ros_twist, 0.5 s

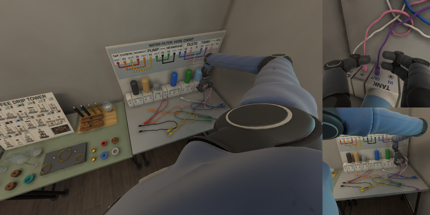R 581 -923 96, -7 -30 -95, 31 90 -30, 26, tips 0 -25 158, 15 24 160, -15 23 160. Base. Head -34 52. Camera 118 -54 905, 51 -35 -79, -57 -82 0

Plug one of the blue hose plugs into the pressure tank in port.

twist: {linear: {x: -0.228, y: -0.030, z: 0.009}, angular: {x: 0.30, y: -0.26, z: -1.14}}
gripper: {position: 0.026}
thumb: {thumb_x: 0.000, thumb_y: 0.000, thumb_z: 0.000}
index: {index_x: 0.000, index_y: 0.000, index_z: 0.000}
middle: {middle_x: 0.000, middle_y: 0.000, middle_z: 0.000}
cmd_vel: {linear: {x: 0.000, y: 0.000}, angular: {z: 0.000}}
head: {pan: 0.00, tilt: 0.00}
